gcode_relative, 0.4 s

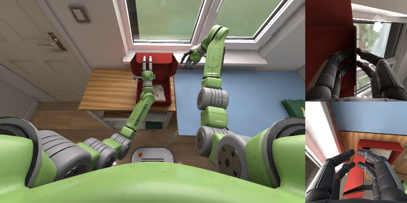R 667 -214 237, 25 34 -91, -97 3 -26, 4, tips 18 -10 147, 18 10 146, -18 10 146, -18 -10 146. L 661 32 289, 91 0 42, -41 -2 91, 0, tips 19 5 146, 18 -8 145, -18 -7 146, -18 6 146. Base. Head 0 62. Camera 96 -1 779, 47 0 -88, 0 -100 0

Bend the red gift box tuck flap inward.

T1 G91 G1 X0.0 Y0.0 Z0.0 A0.0 B0.0 C0.0 S3.9
T2 G91 G1 X3.1 Y0.0 Z-6.9 A0.1 B-8.4 C-0.1 S0.0
